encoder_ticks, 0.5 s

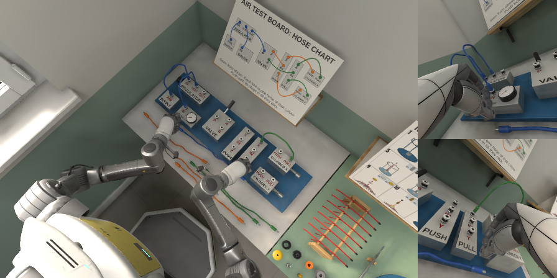R joints 22 21 -61 104 -29 -91 84, 572 -96 808, 33 -14 -93, 89 -29 36, 0, tips 19 45 122, 20 60 123, 7 47 79, -11 43 70. L joints 2 28 -39 107 -42 -64 84, 572 257 801, 49 11 -87, -79 -36 -49, 0, tips 18 -43 122, 19 -60 124, 7 -47 76, -11 -43 69. Torso joints 756. Base. Camera 329 -218 2036, 20 24 -95, 61 -79 -7
2297,2284,1349,3228,1713,1016,3001,0,19,45,122,20,60,123,7,47,79,-11,43,70,2067,2368,1607,3262,1576,1323,3004,0,18,-43,122,19,-60,124,7,-47,76,-11,-43,69,756,0,0,2048

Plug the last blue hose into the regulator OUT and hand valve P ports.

2317,2252,1279,3143,1676,900,2913,10,17,32,122,19,69,123,6,47,81,-11,43,71,2067,2368,1607,3263,1576,1322,3003,12,17,-31,123,18,-71,124,6,-47,80,-11,-43,71,756,0,0,2048
